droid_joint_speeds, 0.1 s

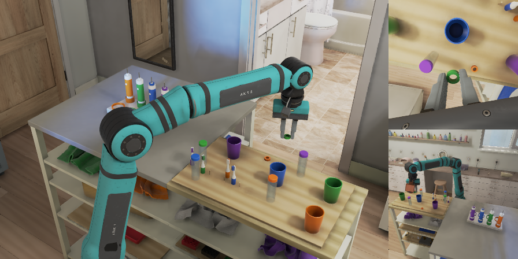R joints 33 9 79 0 91 -54, 639 -378 1051, 0 -1 -100, -36 93 0, 21. Base. Camera -548 -732 1856, 72 43 -55, 51 -86 -1

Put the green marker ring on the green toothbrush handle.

[-0.34, -0.13, 0.06, 0.00, 0.07, 0.34, 0.86, 0.000, 0.000, 0.00]
